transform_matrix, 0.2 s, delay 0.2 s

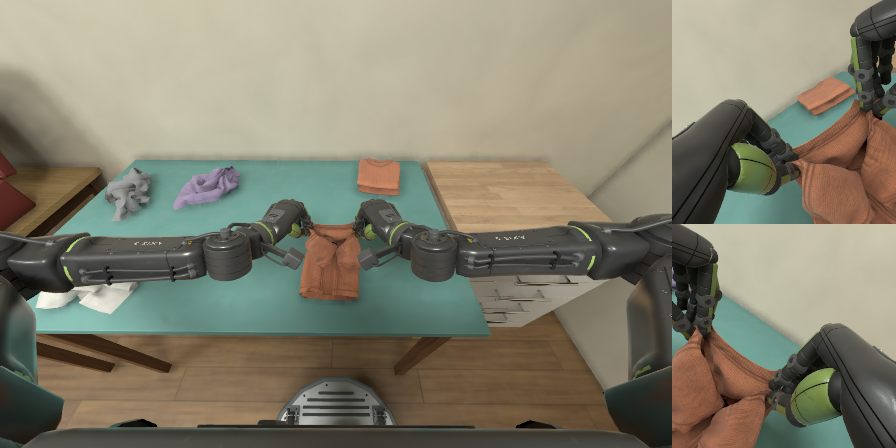R 464 -52 955, 40 32 -86, 84 24 48, 0, tips 15 34 124, 21 46 124, 3 47 125, -13 47 121, -28 49 109. L 464 71 954, 40 -32 -86, -85 24 -48, 0, tips 15 -37 125, 21 -50 126, 4 -51 126, -13 -47 122, -28 -49 109. Base. Head 0 48. Camera 102 0 1368, 67 0 -74, 0 -100 0
right matrix: -0.358 0.843 0.402 0.464 0.917 0.238 0.319 -0.052 0.173 0.483 -0.858 0.955; gripper: 0.000; thumb: 0.015 0.034 0.124; index: 0.021 0.046 0.124; middle: 0.003 0.047 0.125; ring: -0.013 0.047 0.121; little: -0.028 0.049 0.109
left matrix: -0.357 -0.846 0.397 0.464 -0.917 0.236 -0.322 0.071 0.179 -0.479 -0.860 0.954; gripper: 0.000; thumb: 0.015 -0.037 0.125; index: 0.021 -0.050 0.126; middle: 0.004 -0.051 0.126; ring: -0.013 -0.047 0.122; little: -0.028 -0.049 0.109
base: 0.000 0.000 0.000
head: 0.002 0.836

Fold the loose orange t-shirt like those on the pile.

right matrix: -0.355 0.788 0.504 0.431 0.923 0.210 0.322 -0.051 0.148 0.579 -0.802 0.928; thumb: 0.016 0.042 0.122; index: 0.020 0.043 0.122; middle: 0.004 0.044 0.123; little: -0.027 0.049 0.109
left matrix: -0.354 -0.790 0.501 0.430 -0.923 0.208 -0.324 0.073 0.152 -0.577 -0.803 0.927; thumb: 0.016 -0.050 0.122; index: 0.020 -0.043 0.123; middle: 0.004 -0.048 0.124; ring: -0.013 -0.048 0.122
head: 0.005 0.835
